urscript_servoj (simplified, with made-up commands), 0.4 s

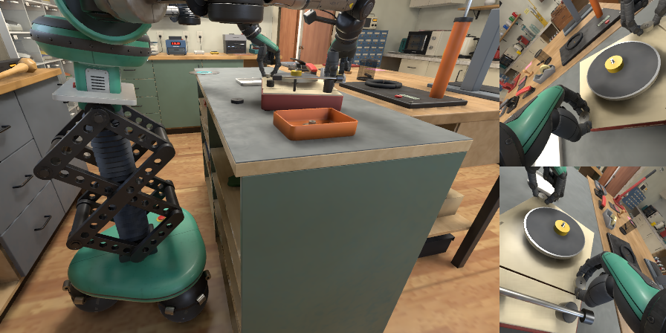R joints 95 53 -85 70 112 -64 -44, 621 -282 929, -1 -1 -100, 57 82 -1, 18, tips 13 31 124, 24 64 125, 6 63 125, -10 40 64, -21 39 58. L joints 101 23 -92 100 56 -77 74, 541 -28 931, 0 1 -100, -99 13 1, 17, tips 16 -30 124, 25 -61 125, 6 -63 125, -10 -40 62, -21 -40 56. Torso joints 215. Base. Camera 72 -900 1057, 37 80 -47, 91 -41 1
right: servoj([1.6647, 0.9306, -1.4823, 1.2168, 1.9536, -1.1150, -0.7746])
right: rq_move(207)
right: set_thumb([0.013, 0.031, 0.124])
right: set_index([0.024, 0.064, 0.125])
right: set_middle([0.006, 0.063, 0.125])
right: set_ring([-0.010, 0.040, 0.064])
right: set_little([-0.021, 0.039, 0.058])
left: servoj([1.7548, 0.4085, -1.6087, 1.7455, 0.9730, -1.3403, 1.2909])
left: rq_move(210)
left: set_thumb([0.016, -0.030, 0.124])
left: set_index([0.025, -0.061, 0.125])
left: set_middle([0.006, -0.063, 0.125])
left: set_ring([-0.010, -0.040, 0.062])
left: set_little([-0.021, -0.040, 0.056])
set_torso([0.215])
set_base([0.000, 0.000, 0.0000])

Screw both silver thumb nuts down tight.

right: servoj([1.7885, 1.0487, -1.6685, 1.5875, 1.3641, -0.9249, 0.4123])
right: rq_move(249)
right: set_thumb([0.019, 0.059, 0.113])
right: set_index([0.021, 0.048, 0.120])
right: set_middle([0.005, 0.050, 0.119])
right: set_ring([-0.010, 0.040, 0.060])
right: set_little([-0.020, 0.040, 0.054])
left: servoj([1.7169, 0.5379, -1.5700, 1.6641, 1.3888, -0.9503, 0.2945])
left: rq_move(249)
left: set_thumb([0.018, -0.056, 0.113])
left: set_index([0.022, -0.047, 0.120])
left: set_middle([0.006, -0.050, 0.120])
left: set_ring([-0.010, -0.041, 0.057])
left: set_little([-0.021, -0.040, 0.052])
set_base([0.000, 0.000, -0.0002])
